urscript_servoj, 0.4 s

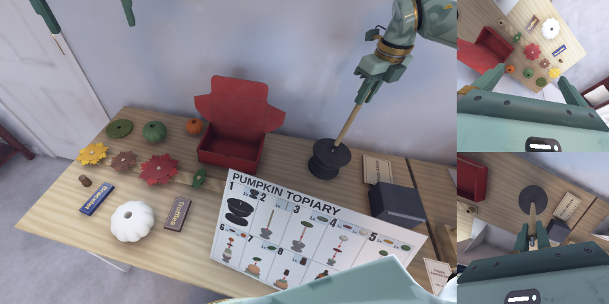R joints 98 65 -98 73 -121 105 -31, 487 -506 1111, 1 0 -100, 8 -100 0, 15. L joints 119 6 -98 43 162 -134 88, 554 96 1336, 0 0 -100, 0 100 0, 110. Torso joints 441. Base. Head -15 50. Camera 109 -20 1474, 62 -16 -77, -26 -97 0
servoj([1.7085, 1.1376, -1.7068, 1.2699, -2.1042, 1.8392, -0.5363]) # right
rq_move(220) # right
servoj([2.0815, 0.1046, -1.7046, 0.7529, 2.8207, -2.3438, 1.5401]) # left
rq_move(0) # left
set_torso([0.441])
set_base([0.000, 0.000, 0.0000])
set_head([-0.2613, 0.8801])

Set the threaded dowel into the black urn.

servoj([1.6871, 1.1369, -1.7027, 1.2685, -2.0968, 1.8153, -0.5256]) # right
rq_move(239) # right
